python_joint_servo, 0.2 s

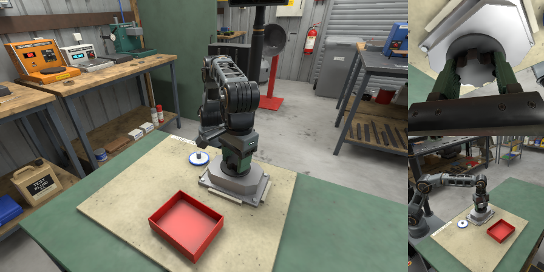R joints -37 24 69 0 87 -118, 457 298 91, 0 0 -100, -42 -91 0, 51. Torso joints 291. Base. Camera 873 452 454, -72 -44 -54, -51 86 -3
arm.servo_j([-0.644, 0.411, 1.205, 0.000, 1.525, -2.060])
arm.gripper.move(0.051)
torso.move(0.291)
base.move(0.000, 0.000, 0.000)

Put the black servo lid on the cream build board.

arm.servo_j([-0.645, 0.414, 1.191, 0.000, 1.537, -2.287])
arm.gripper.move(0.041)
